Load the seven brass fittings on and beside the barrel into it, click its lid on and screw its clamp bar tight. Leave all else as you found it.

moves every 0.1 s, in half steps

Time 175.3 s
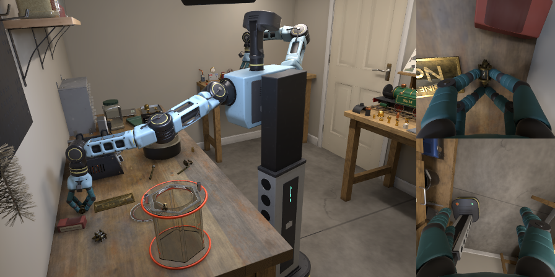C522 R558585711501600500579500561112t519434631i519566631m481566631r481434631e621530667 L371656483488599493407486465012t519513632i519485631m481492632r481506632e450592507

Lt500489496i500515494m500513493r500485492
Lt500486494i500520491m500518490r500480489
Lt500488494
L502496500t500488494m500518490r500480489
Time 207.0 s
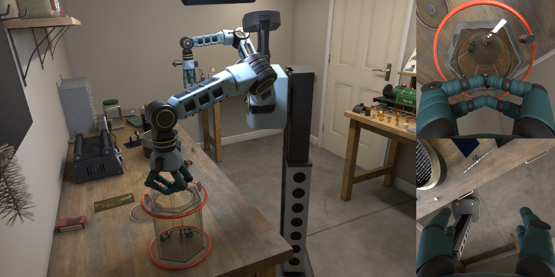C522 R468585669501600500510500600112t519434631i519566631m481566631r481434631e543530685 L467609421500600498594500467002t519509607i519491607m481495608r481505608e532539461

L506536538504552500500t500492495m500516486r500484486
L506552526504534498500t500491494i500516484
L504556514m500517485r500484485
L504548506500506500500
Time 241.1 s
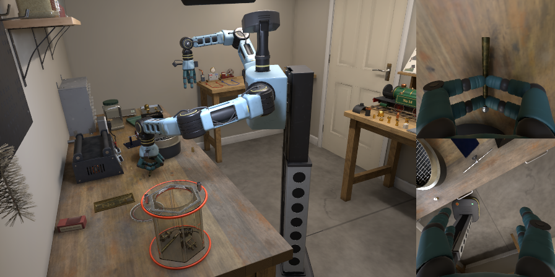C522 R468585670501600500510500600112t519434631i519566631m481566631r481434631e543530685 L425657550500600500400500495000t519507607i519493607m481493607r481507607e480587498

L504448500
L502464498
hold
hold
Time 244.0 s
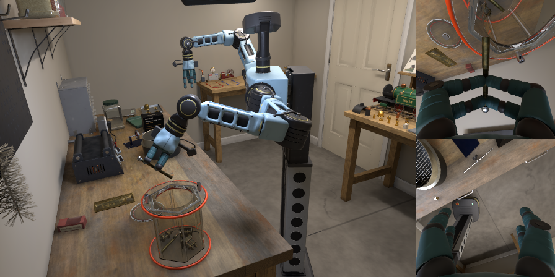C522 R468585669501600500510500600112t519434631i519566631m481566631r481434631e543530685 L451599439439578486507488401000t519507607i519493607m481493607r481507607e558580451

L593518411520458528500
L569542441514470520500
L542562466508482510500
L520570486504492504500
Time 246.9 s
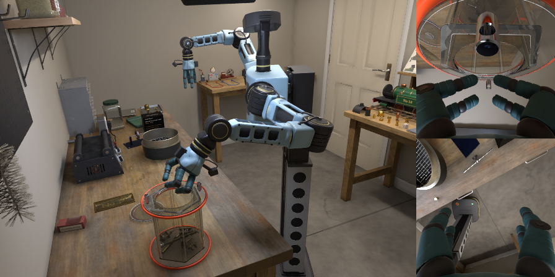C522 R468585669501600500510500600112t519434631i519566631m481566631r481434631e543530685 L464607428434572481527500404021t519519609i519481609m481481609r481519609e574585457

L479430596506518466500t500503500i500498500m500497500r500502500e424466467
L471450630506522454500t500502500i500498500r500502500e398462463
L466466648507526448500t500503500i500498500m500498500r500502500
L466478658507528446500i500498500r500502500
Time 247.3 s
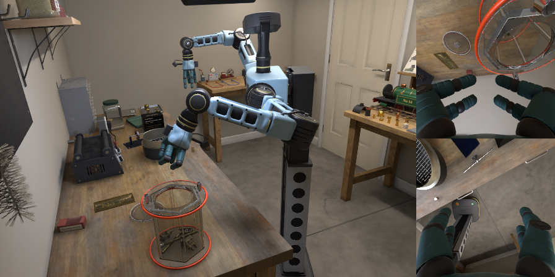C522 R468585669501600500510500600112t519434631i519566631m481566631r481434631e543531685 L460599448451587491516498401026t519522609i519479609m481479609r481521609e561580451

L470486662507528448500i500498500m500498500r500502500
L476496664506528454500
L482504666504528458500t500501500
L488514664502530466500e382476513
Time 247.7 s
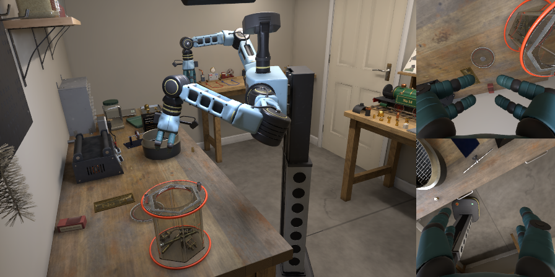C522 R468585669501600500509500600112t519434631i519566631m481566631r481434631e543531685 L456599473474596499501499400029t519523609i519477609m481477609r481523609e540575450

L492520664500530472500e390480521
L498530664500530478500e402480527
L502536662500528482500
L504540662498528486500
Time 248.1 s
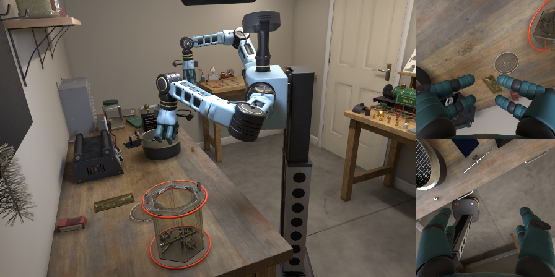C522 R468585669501600500510500600112t519434631i519566631m481566631r481434631e543530685 L455604499486599501485499401030t519523609i519477609m481477609r481523609e523572453

L506540660498528488500
L506542660498528488500
L508542660500528488500
L508544660500528488500e391496583
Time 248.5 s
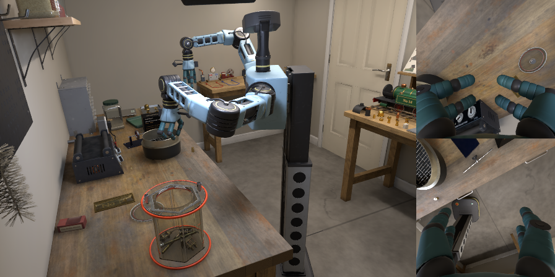C522 R468585669501600500510500600112t519434631i519566631m481566631r481434631e543530685 L456610524493600501470498405030t519523609i519477609m481477609r481523609e506571462

L512546660500528490500e397498591
L518548658498528490500e403502599
L526550658498528490500e409506611
L534552654498526492500
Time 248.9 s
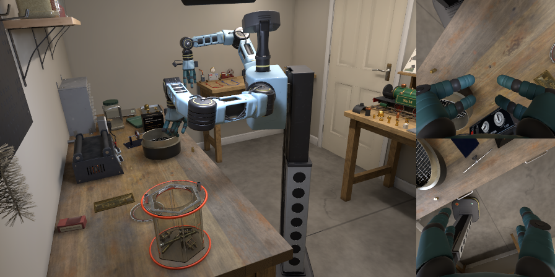C522 R468585670501600500510500600112t519434631i519566631m481566631r481434631e543530685 L459617549499600499456499410030t519523609i519477609m481477609r481523609e490571477

L540554652498524492500
L548556649500524494500
L556558645500522494500
L560560643500522494500
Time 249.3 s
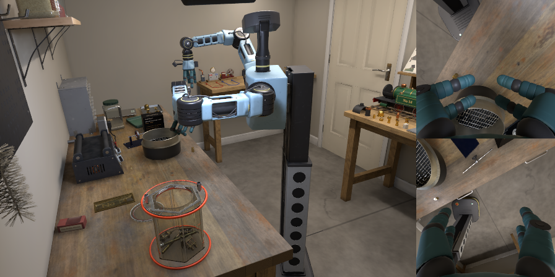C522 R468585670501600500510500600112t519434631i519566631m481566631r481434631e543530685 L466626572503600497445500417030t519523609i519477609m481477609r481523609e480574496

L560564639498522494500
L549578625498518496500
L533590606500512498500
L515586576
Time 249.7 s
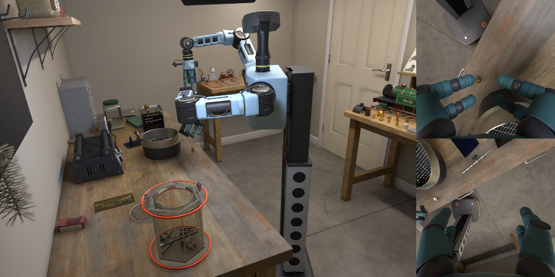C522 R468585670501600500510500600112t519434631i519566631m481566631r481434631e543530685 L473638592505600495437500422030t519523609i519477609m481477609r481523609e476579516

L505570548502504500500
L500544522
L500524508
hold
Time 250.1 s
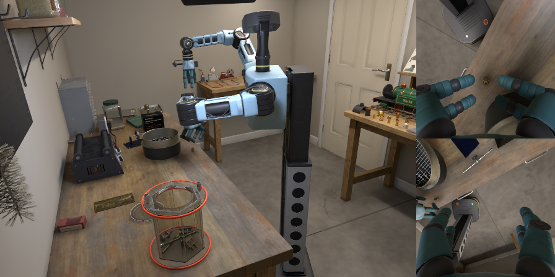C522 R468585670501600500510500600112t519434631i519566631m481566631r481434631e543530685 L473646596506600495436500423030t519523609i519477609m481477609r481523609e477583523

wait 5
L502498496
hold
hold
L502500496
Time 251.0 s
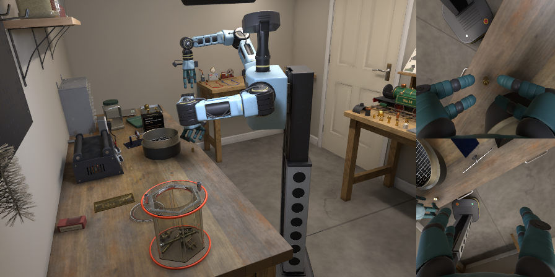C522 R468585670501600500510500600112t519434631i519566631m481566631r481434631e543530685 L473646596505600496436500423030t519523609i519477609m481477609r481523609e477583523

hold
hold
L502510496
L502522496
L502544496
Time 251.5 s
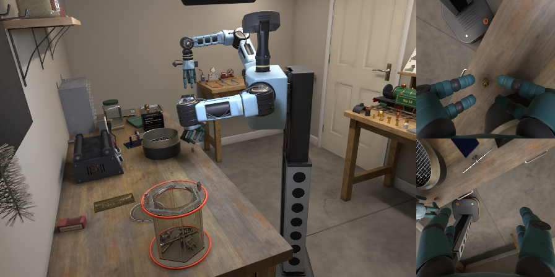C522 R468585670501600500510500600112t519434631i519566631m481566631r481434631e543530685 L473647596505600496436500423030t519523609i519477609m481477609r481523609e477584522

L502560496
L502564494
L502554496
L504538496
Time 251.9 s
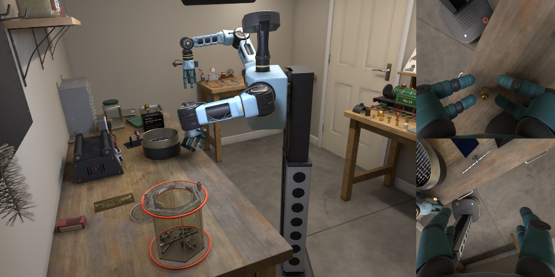C522 R468585670501600500510500600112t519434631i519566631m481566631r481434631e543530685 L473657596506600495436500423030t519523609i519477609m481477609r481523609e477588523

L504524496
hold
hold
hold
L502500498t500495500i500505500m500505500r500495500
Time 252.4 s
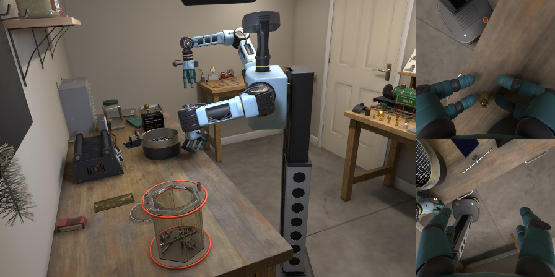C522 R468585670501600500510500600112t519434631i519566631m481566631r481434631e543530685 L473660596505600496436500423030t519523609i519477609m481477609r481523609e478590523

hold
Lt500495500i500505500m500505500r500495500
Lt500495500i500505500m500505500r500495500
Lt500495500i500505500m500505500r500495500
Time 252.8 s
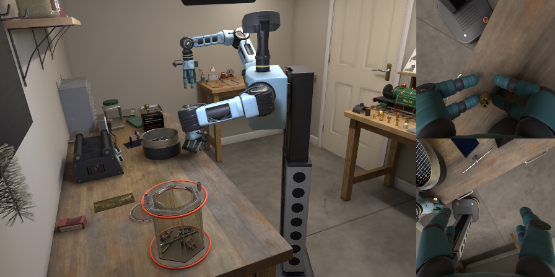C522 R468585670501600500510500600112t519434631i519566631m481566631r481434631e543530685 L473660596505600496436500423018t519517609i519483609m481483609r481517609e478590523

Lt500495500i500505500m500505500r500495500
Lt500495500i500505500m500505500r500495500
Lt500495500i500505500m500500499r500500499
Lt500495500i500505500m500499499r500501499
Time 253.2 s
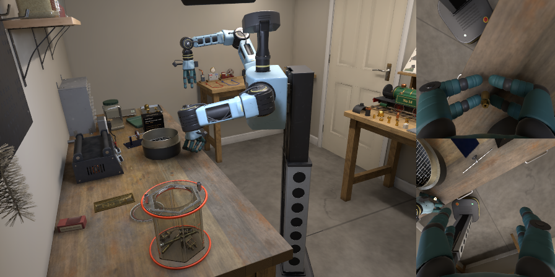C522 R468585670501600500510500600112t519434631i519566631m481566631r481434631e543530685 L473660596505600496436500423006t519511609i519489609m481486610r481514610e478590523

Lt500495500i500505500r500501499
Lt500495500i500505500
Lt500500499i500500499m500501500r500499500
Lt500499498i500502497m500504498r500496498
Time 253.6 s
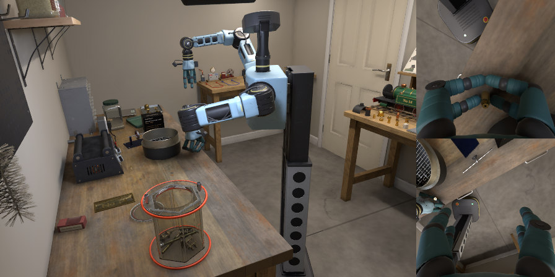C522 R468585670501600500510500600112t519434631i519566631m481566631r481434631e543530685 L473660596505600496436500423000t519506609i519493609m481485609r481515609e478590523

L502494498t500500499i500501498m500503499r500497499
L502486498t500498498i500504497m500506497r500494497
L502466498r500495497
L502448498t500501500i500501500m500501499r500499499
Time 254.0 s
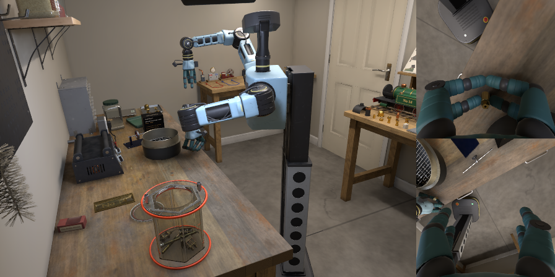C522 R468585670501600500510500600112t519434631i519566631m481566631r481434631e543530685 L473658596505600496436500423000t519506608i519494607m481487608r481513609e478589523

L502440498t500500501m500501499r500499499
L502444498
L502462498t500499500
L502478498i500500499
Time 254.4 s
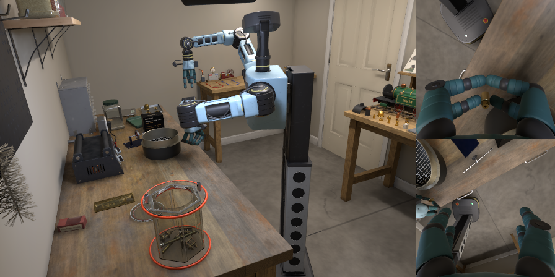C522 R468585670501600500510500600112t519434631i519566631m481566631r481434631e543530685 L473650596505600496436500423000t519507609i519493608m481486609r481514609e477585522

hold
hold
Lt500498498i500504497m500505497r500495497
Lt500496496i500507495m500508494r500491494
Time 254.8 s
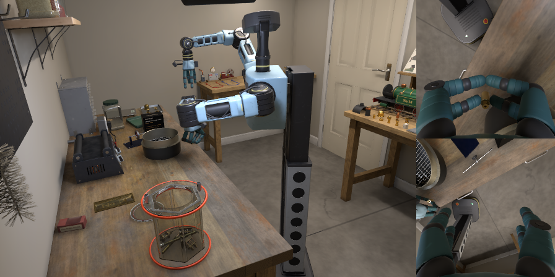C522 R468585670501600500510500600112t519434631i519566631m481566631r481434631e543530685 L473649596505600496436500423000t519507609i519493608m481486609r481514609e477585522

L502498490500498500500t500497497i500506496m500507495r500493495
L500494474500496502500t500500501i500500501m500501499r500499499
L501486446500494502500t500501501i500499501m500501500
L499478410502490502500m500501500
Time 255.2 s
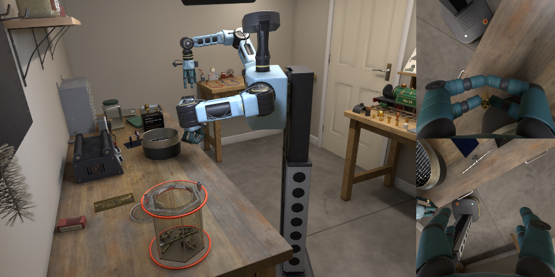C522 R468585670501600500510500600112t519434631i519566631m481566631r481434631e543530685 L473648594505600496437500422000t519507608i519494608m481486608r481513608e477584519

L499472380502488500500
L500466360500486500500t500499499i500502499m500503499r500497499
L500464350500484500500t500496497i500505496m500507496r500493496e536474356
L500462346500484502500t500495496i500507494m500509494r500491494e550468357
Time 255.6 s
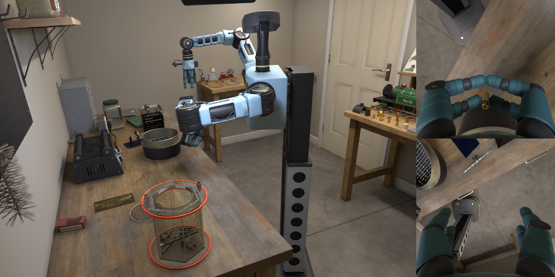C522 R468585670501600500510500600112t519434631i519566631m481566631r481434631e543530685 L472643573504600497443500418000t519507608i519494608m481486609r481513608e479581499

L500462346500484502500t500497498i500505496m500507496r500494496
L502462344498484500500t500500501i500500501m500501499r500499499
L500462344498484500500t500502501i500498501r500499500
L500462344498484500500
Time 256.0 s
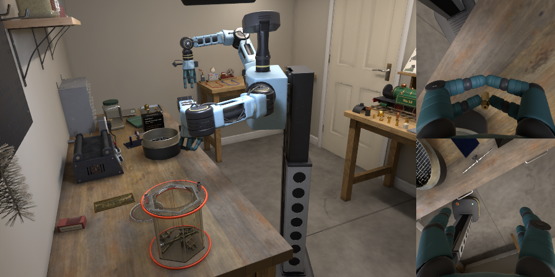C522 R468585670501600500510500600112t519434631i519566631m481566631r481434631e543530685 L472637549503600498451500413000t519507608i519493608m481486608r481513608e491577476

L500464344500484500500r500499499
L500464344500484500500t500498498i500504497m500505497r500495497
L500462344498484502500t500495497i500507495m500508495r500492495
L500462344498484502500t500495497i500508495m500509494r500491494
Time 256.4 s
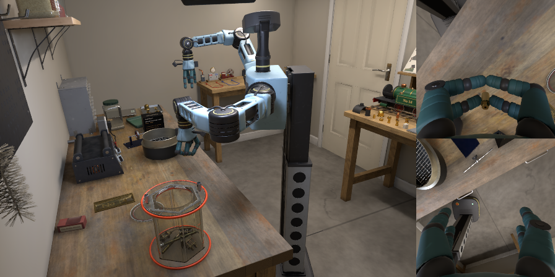C522 R468585669501600500510500600112t519434631i519566631m481566631r481434631e543530685 L472632527503600499457501409000t519507608i519494607m481487608r481513608e510576459

L500462346498484502500t500497498i500504497m500506496r500494496
L500464346498484500500t500501501i500499501m500501500r500499500
L500462346498484500500t500502501i500498501
L500462344498484500500i500498501
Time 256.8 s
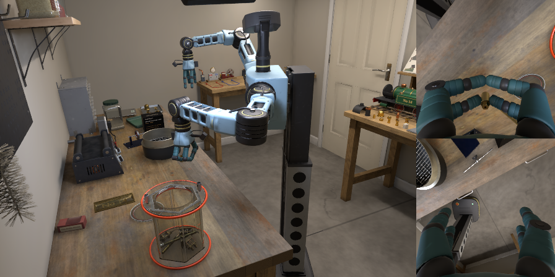C522 R468585669501600500510500600112t519434631i519566631m481566631r481434631e543530685 L471626500502600500467500406000t519507608i519493608m481486609r481513609e529575451

L500462344500484502500i500499500m500501499r500499499
L502462344500484502500t500498499i500503498m500505497r500495497
L502462344500484502500t500495497i500507495m500508494r500492494e554504495
L500462344498484502500t500494497i500508495m500509494r500491494e540506496
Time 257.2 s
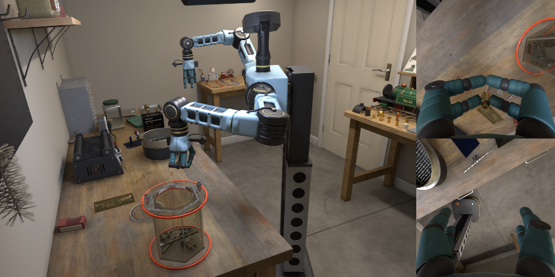C522 R468585669501600500510500600112t519434631i519566631m481566631r481434631e543530685 L471620476502600501475501403000t519507608i519494607m481487608r481513608e541575450

L500462344498484502500t500497498i500504497m500506496r500494496e524504498
L500462344498484502500t500501500i500498500m500501499r500499499e512502498
L500462346498484502500t500502501i500498501
L500462346498484502500i500498501m500501500
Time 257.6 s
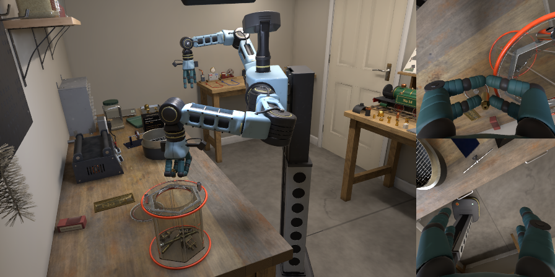C522 R468585669501600500510500600112t519434631i519566631m481566631r481434631e543530685 L470615454501600501482501402000t519507608i519493607m481487608r481513608e545576450

L502474356498484502500t500500499i500501500m500503499r500497499
L501496372498486502500t500497497i500505497m500506496r500494496
L501522404498490500500t500495496i500507495m500509494r500491494
L503542442
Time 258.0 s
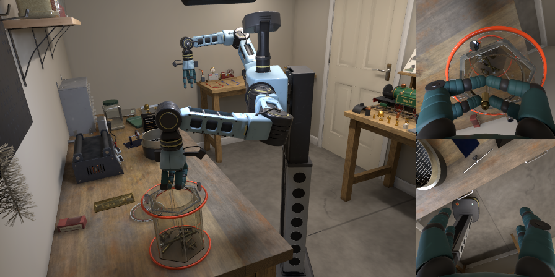C522 R468585669501600500510500600112t519434631i519566631m481566631r481434631e543530685 L470613430500600502491502400000t519506607i519494606m481487608r481512608e542575450

L502548474t500499500i500501499m500504498r500497498
L502540492498498502500t500502502i500498502m500501500r500499500
L502528500t500503502i500496502m500499500r500501500
Lt500508501i500492502m500497500r500503500
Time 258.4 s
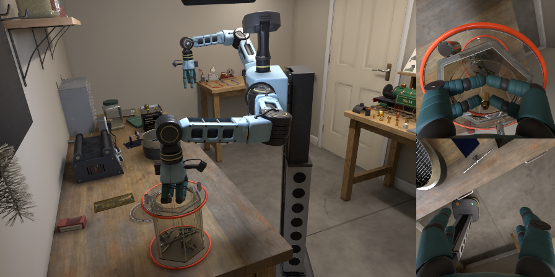C522 R468585669501600500510500600112t519434631i519566631m481566631r481434631e543530685 L470620426500600501492501400000t519508608i519493608m481486609r481513609e542575450

Lt500513501i500487501m500494500r500507500
Lt500513501i500487501m500493501r500507501
Lt500508500m500495500
Lm500497500
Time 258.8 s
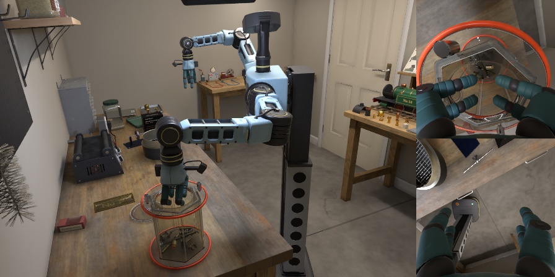C522 R468585669501600500510500600112t519434631i519566631m481566631r481434631e543530685 L470621427500600501493501400026t519522609i519480609m481480609r481520609e542575450

Lt500500499i500499500
Lt500499500r500501500
hold
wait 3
L504498504
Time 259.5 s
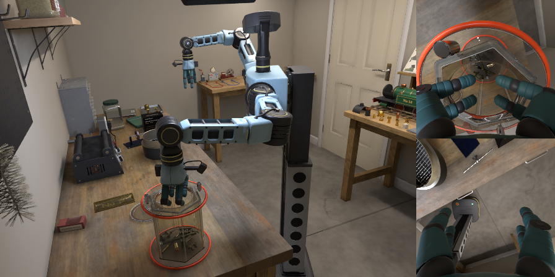C522 R468585669501600500510500600112t519434631i519566631m481566631r481434631e543530685 L470620427500600501493501400027t519521609i519478609m481479609r481521609e542575450

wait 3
L502498502
hold
hold
R504498504
R506496510500506502500
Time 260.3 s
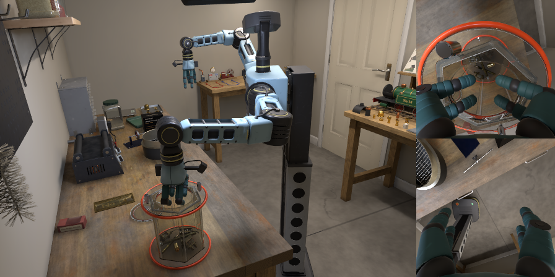C522 R468585669501600500510500600112t519434631i519566631m481566631r481434631e543530685 L470620427500600501493501400027t519521609i519478609m481479609r481521609e543575450

R512492522500516504500
R520488540498530506500
R531486556498544506500
R541484572494558508500
